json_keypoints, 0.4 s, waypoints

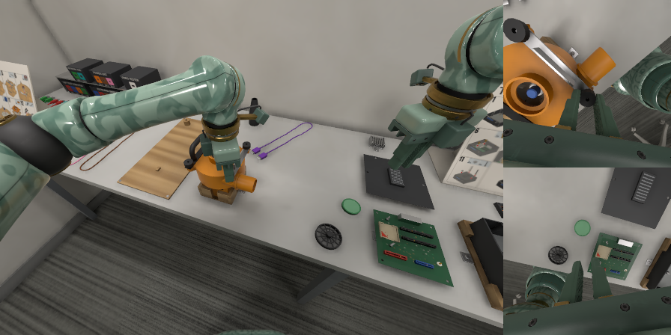R 441 -302 1019, 0 -2 -100, 17 -99 2, 14. L 473 56 949, 0 0 -100, -97 -23 0, 21. Base. Head 0 48. Camera 178 0 1293, 67 0 -74, 0 -100 0
{"right": {"points": [440.5, -299.2, 1139.2, 438.1, -285.4, 1018.8, 443.7, -318.9, 1019.6]}, "left": {"points": [472.6, 56.0, 1069.0, 452.5, 51.2, 949.0, 492.7, 60.9, 949.0]}, "base": [0.0, 0.0, 0.000], "head": [-0.001, 0.836]}

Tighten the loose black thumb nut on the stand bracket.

{"right": {"points": [440.2, -299.4, 1139.3, 437.9, -285.6, 1018.9, 443.5, -319.1, 1019.7]}, "left": {"points": [471.7, 54.5, 1067.8, 449.6, 36.9, 947.8, 493.5, 72.3, 947.8]}, "base": [-0.1, 0.0, 0.000]}
